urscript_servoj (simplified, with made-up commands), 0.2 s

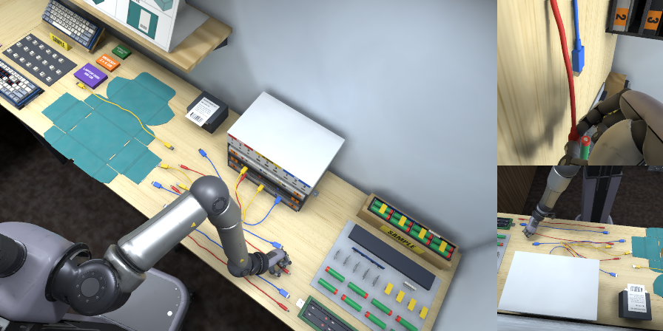R joints 99 23 -30 107 9 54 -27, 323 -525 24, -17 -69 -70, 97 -24 0, 2, tips 15 26 91, 16 45 92, 6 36 55, -8 34 49. Torso joints 833. Base. Camera 81 -431 1130, 44 12 -89, 36 -93 5
servoj([1.7354, 0.3959, -0.5174, 1.8692, 0.1614, 0.9396, -0.4652])
rq_move(248)
set_thumb([0.015, 0.026, 0.091])
set_index([0.016, 0.045, 0.092])
set_middle([0.006, 0.036, 0.055])
set_ring([-0.008, 0.034, 0.049])
set_torso([0.833])
set_base([0.000, 0.000, 0.0000])

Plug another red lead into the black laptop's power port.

servoj([1.8052, 0.3729, -0.5713, 1.9467, -0.0076, 1.0179, -0.4535])
rq_move(254)
set_thumb([0.016, 0.031, 0.088])
set_index([0.017, 0.039, 0.089])
set_middle([0.006, 0.037, 0.053])
set_ring([-0.008, 0.035, 0.048])
